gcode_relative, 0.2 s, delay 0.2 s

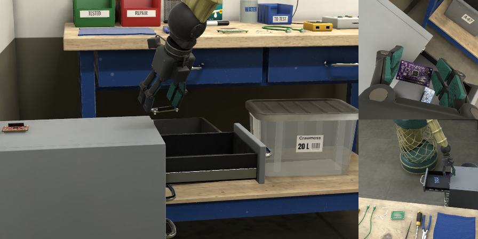R 918 -257 168, 48 -20 -86, -39 -92 0, 69. Camera 58 896 456, 56 -80 -23, -82 -57 0

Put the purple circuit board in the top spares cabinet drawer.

G91 G1 X-11.3 Y-17.8 Z-27.4 A0.0 B0.0 C-0.3 S61.4
